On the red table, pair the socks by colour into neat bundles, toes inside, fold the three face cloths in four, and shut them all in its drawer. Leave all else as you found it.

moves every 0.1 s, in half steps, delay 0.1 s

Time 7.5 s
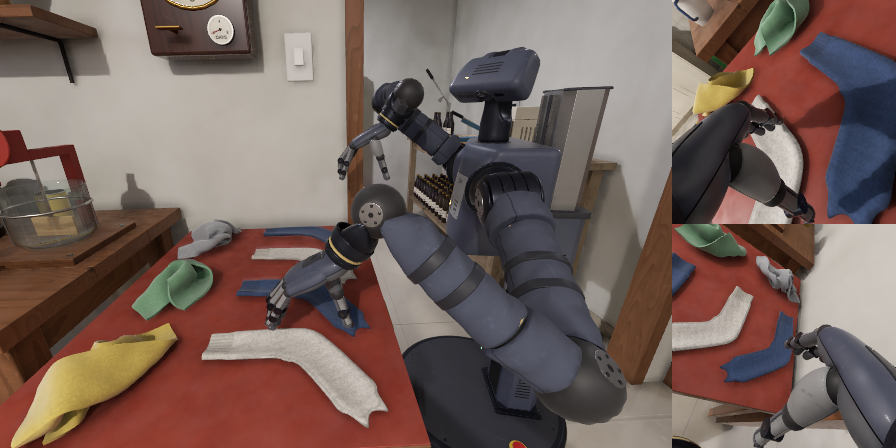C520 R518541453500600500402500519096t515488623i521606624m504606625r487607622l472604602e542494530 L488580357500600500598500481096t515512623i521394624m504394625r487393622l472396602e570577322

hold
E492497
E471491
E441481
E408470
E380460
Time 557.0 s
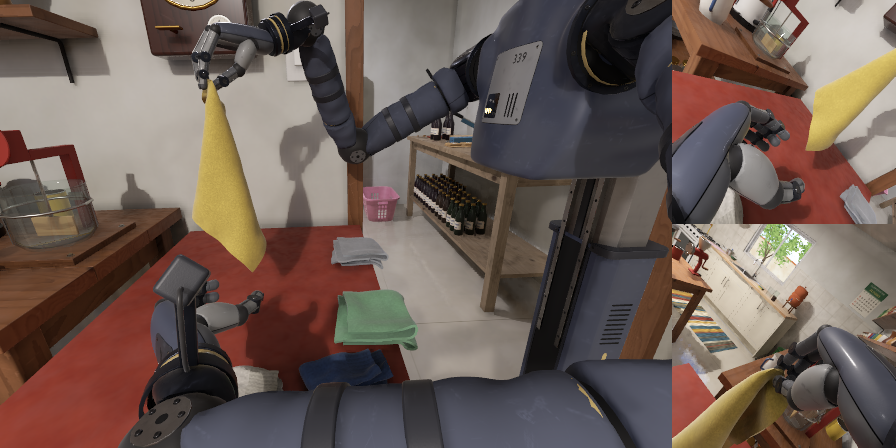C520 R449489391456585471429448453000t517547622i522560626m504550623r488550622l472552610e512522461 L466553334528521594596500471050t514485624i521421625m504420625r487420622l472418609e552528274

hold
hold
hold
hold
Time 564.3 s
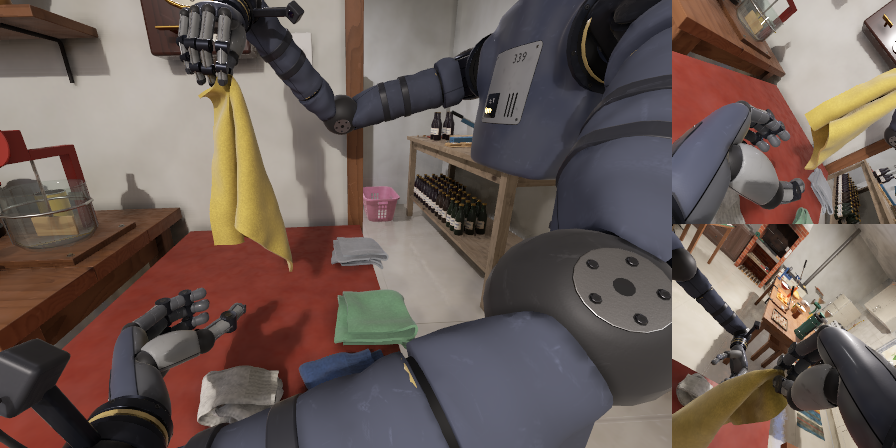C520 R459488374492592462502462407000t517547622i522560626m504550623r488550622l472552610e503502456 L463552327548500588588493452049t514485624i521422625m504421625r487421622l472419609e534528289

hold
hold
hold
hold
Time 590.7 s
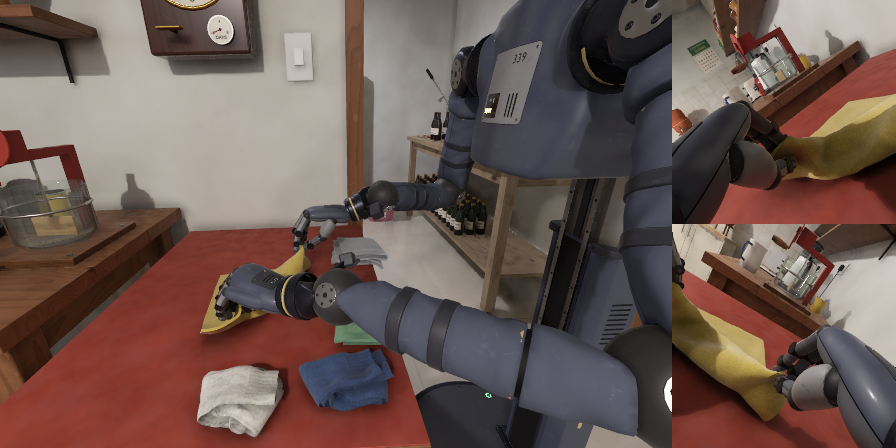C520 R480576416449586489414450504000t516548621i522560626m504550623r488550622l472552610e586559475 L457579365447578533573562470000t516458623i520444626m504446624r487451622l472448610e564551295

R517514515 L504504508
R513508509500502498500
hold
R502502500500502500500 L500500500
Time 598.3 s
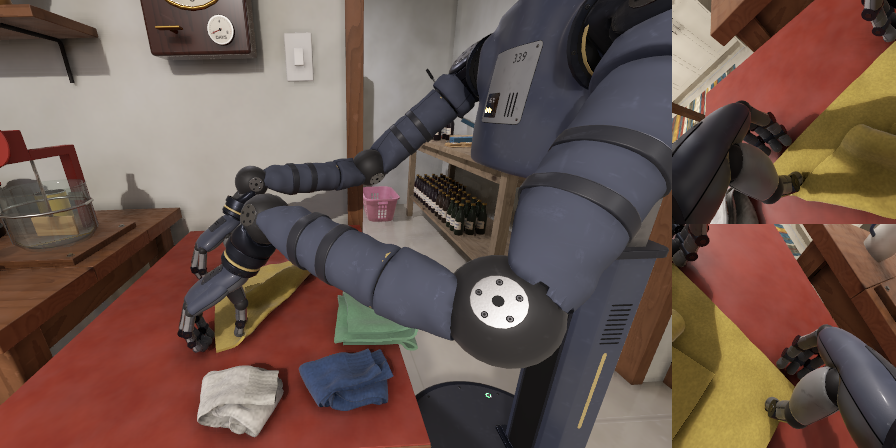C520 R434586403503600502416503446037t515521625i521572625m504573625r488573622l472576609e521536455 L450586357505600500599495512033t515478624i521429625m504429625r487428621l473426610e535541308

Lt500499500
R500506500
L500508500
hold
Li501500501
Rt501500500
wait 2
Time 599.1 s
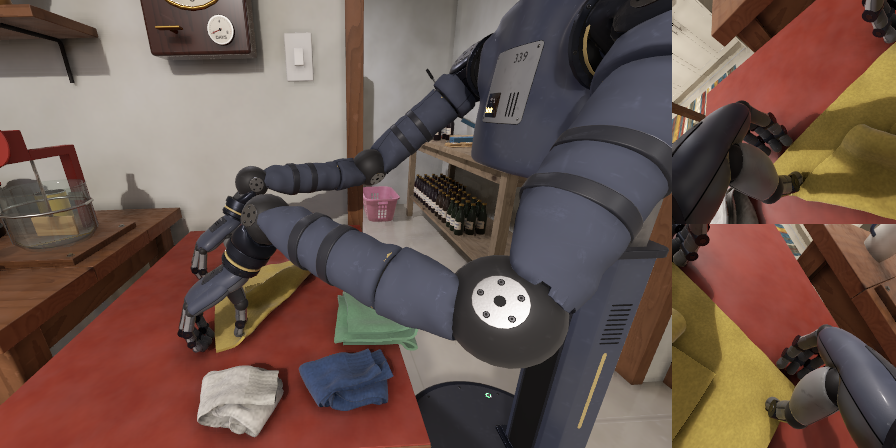C520 R434586403503600502416503446037t515521624i521572625m504573625r488573622l472576609e521536455 L450586356504600500599496513033t515478625i521430626m504429625r487428621l473426610e535541308

Rr500498500l500497500 Li500501500r500503500l500503500
R500506502t501506499i500497500m500498500r500494500l500494500 Lt500494499i500504499m500501500r500507500l500507500
R502508502t501513498i500494499m500496499 L504508502t500489498i500506499m500502500
R504506504t502520495i500491498m500494498l500496500 L506508502t501483496i500510498m500504499
Rt502520495i500490498m500494499r500498500l500497500 L506508500t502481494i499511497m500505498r500502500l500503500
R502506502t502515495i500492498m500495499r500497500l500497500 Lt502485495i499509497m500505498r500503500l500503500
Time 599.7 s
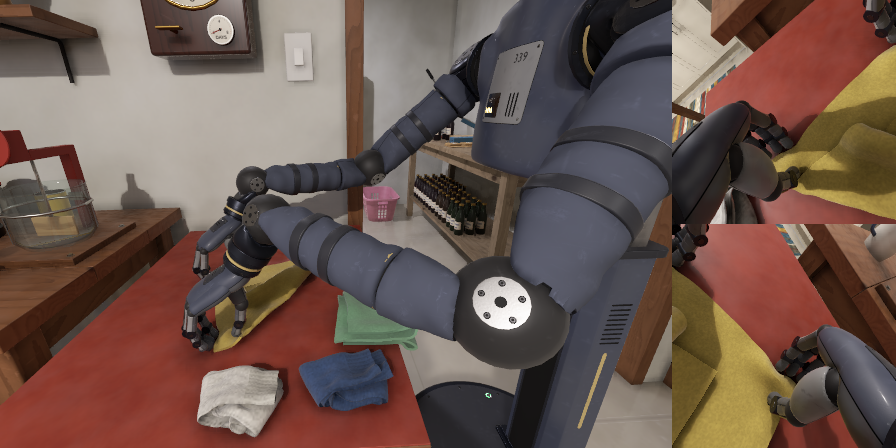C520 R435586404503600502416503446017t516534622i521565624m504569624r488567622l472570609e522537456 L451586357505600500599495512016t515465622i521437624m504432624r487435621l473433610e535542308

R502504502t501508498i500494499m500496500r500497500l500496500 L504506500i500506498m500504499r500503500l500503500
R504504504t500505499i500495499m500496500r500496500l500496500 L506504500m500503500r500503500
R504504504r500497500 L506506500t501494498i500505499m500503500l500502500
R504506506t500506499i499494499m500496500r500496500l500497500 L506508500t500493498i500506499r500502500
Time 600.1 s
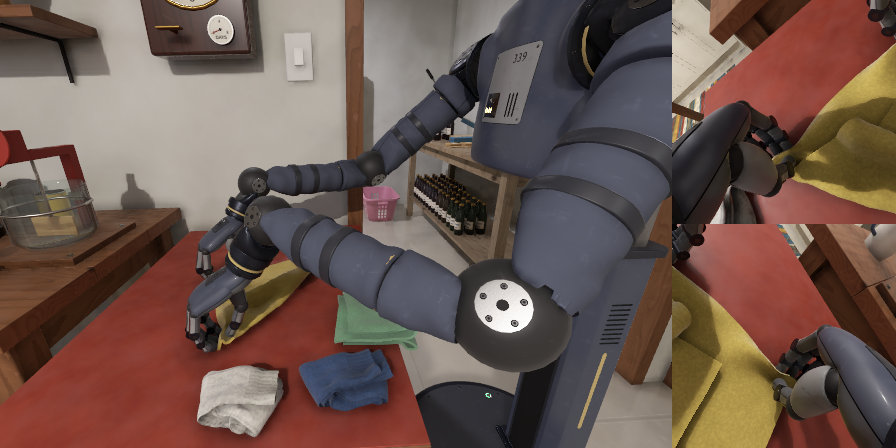C520 R435586404502600501416503446005t517543620i521561623m504564624r488564622l472565609e522537457 L452586357505600500599495512005t517458620i521441623m504437623r487438621l473436610e536542308

R504506506t500506498l500497500 L506508500m500503500l500502500
Rt500507498i499493498m500496499r500497500 L506508500t500492498i500507499r500502500
R504508504502500498500t500508497i500492498m501495499r500497500l501497500 L506510502i499508498m500503499r500502500l500502500
R504508506 L508510502t500491497m500504499r500502500l500502500
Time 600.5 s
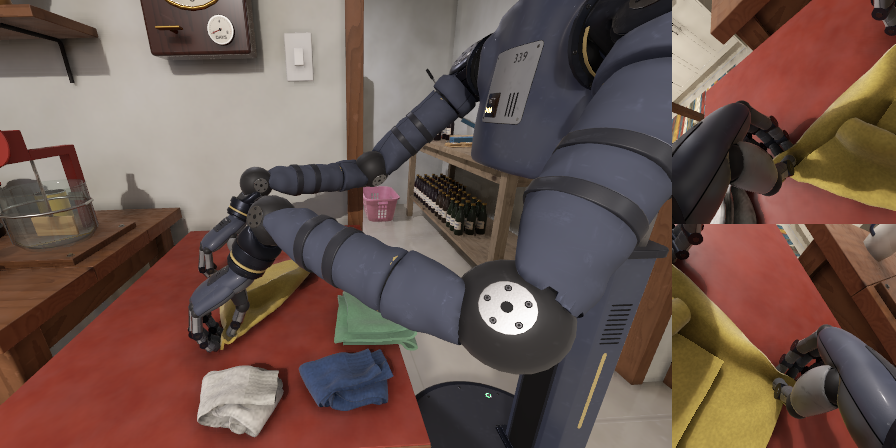C520 R436586404502600501416503446003t517543620i520560624m504562624r488560622l472562609e523537457 L452586357504600501599496513004t517458621i521441624m504438624r488440621l472438610e536542307

R506508506 Li499509497r500502500l500503500
R506508506t500509497i500491498m500496499r500499500l500499500 L508510500t501491496r500502500
R506508504m500495499r500499500l500499500 L508510500t501490496
R504508504i499490497 Li500510497m500504499
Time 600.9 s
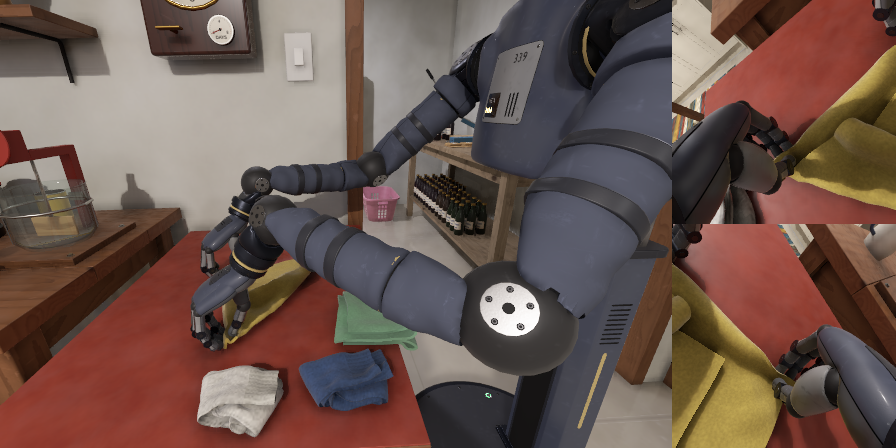C520 R437586405502600501416503446003t517543621i521560625m504561625r488558622l473560609e523538458 L453586357504600501599496513003t516458621i520441624m504439624r488443621l472441610e537543307

R504508504t500510496m500495498r500498500l500498500 L506510498
Rt500511496i499490497m500495498 Lr500501500
Lt501489496l500501500
R502510506i500489497m500495498 Li500510497m501504499
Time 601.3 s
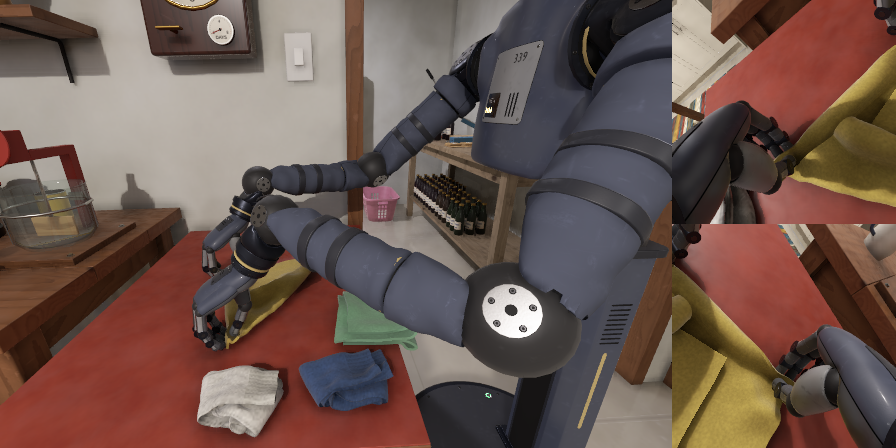C520 R437586405502600501416503446002t517543621i520560625m504560625r488556622l473558609e524538458 L453586357504600501599496513003t516458621i521441624m504439624r488444621l472442610e537543307

Rm500494498r500499500l500499500 L504510500
R502510504t501512495 Li500511497r500501500
R502508504i500488496r500499500l500499500 L504510500l500501500
Rr500499500l500499500 Lt500488495m500505498
Li499511496r500501500
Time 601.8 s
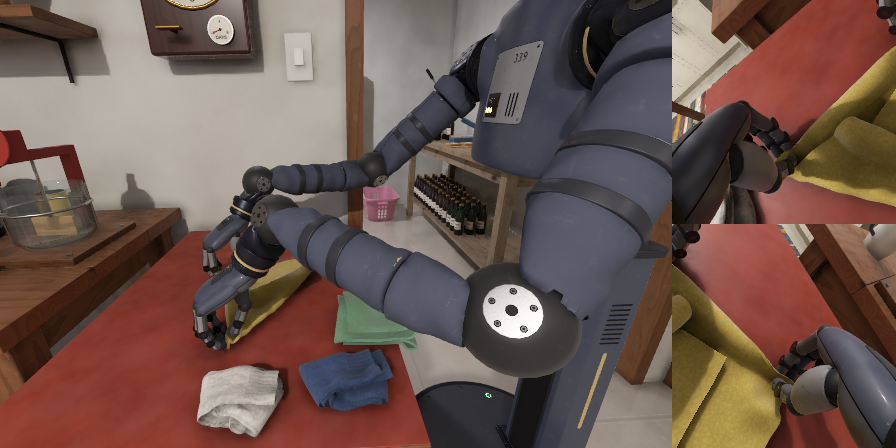C520 R437586405502600501416503446002t517543622i521560625m504560625r488555622l472557609e524538459 L453586357504600501599496513002t517458622i521441625m504440625r488445621l472443610e537543307

Rm501494498
hold
L504510500
Rt500513495i499488496
hold
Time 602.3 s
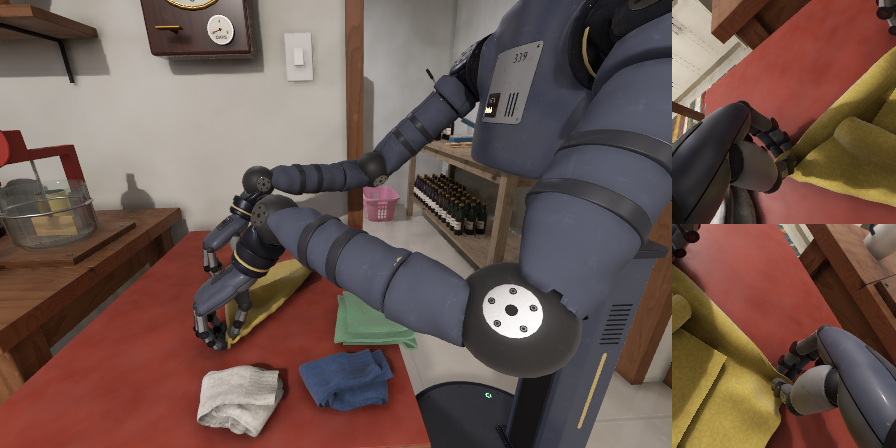C520 R437586405502600501416503446002t517543622i521560625m504559625r488554622l472556609e524538459 L453586357504600501599496513002t517458622i521441625m504440625r488446621l472443610e537543307

hold
R502504502r500499500l500499500 L504504500
R502494502 L502496500500502498500
R500478500500502502500m500493497 L500478502498504502500
R500460498498504504500 L496460504498504504500
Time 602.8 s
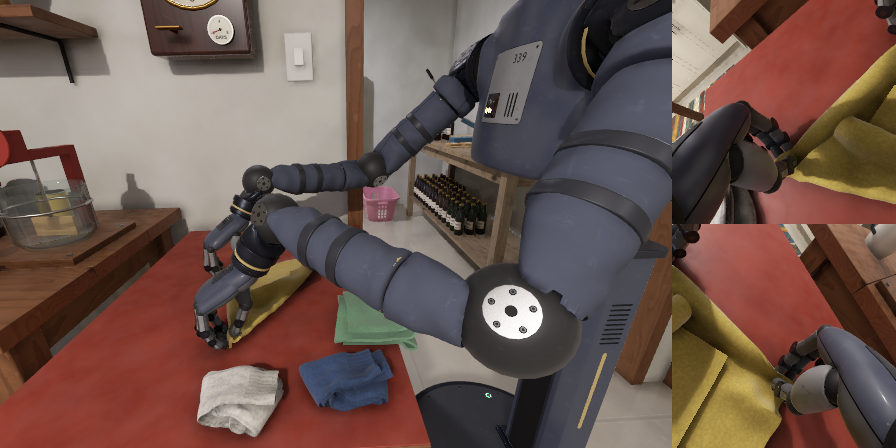C520 R437584405502600502416503446001t517543622i521560626m504559625r488553622l472555609e524538459 L454584357504600500599496511002t517458622i521442625m504440624r488446621l472443610e537542306

R502448498496506504500 L496448506498506506500l500501500
R502440500496506506500t500514494i500487495 L494442506498506508500
R500440504496506508500 L490440507499508510500
R499440510494506508500 L488440507501508512500
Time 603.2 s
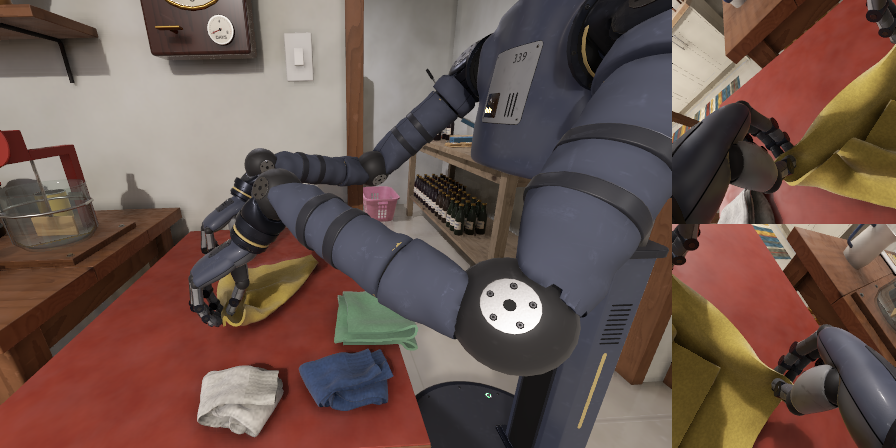C520 R437572405498600499414497450001t517543622i522559625m504558625r488553622l472555609e524538462 L452572359498600499600502507002t517458622i521442625m504440624r488446621l472444610e535540305

R499442514494508508500 L486442509501508512500
R501442516495508510500t500514494 L486442509499506512500
R501442516495508512500 L488440509499508512500
R501442514493508512500 L489442511501508512500e485482491
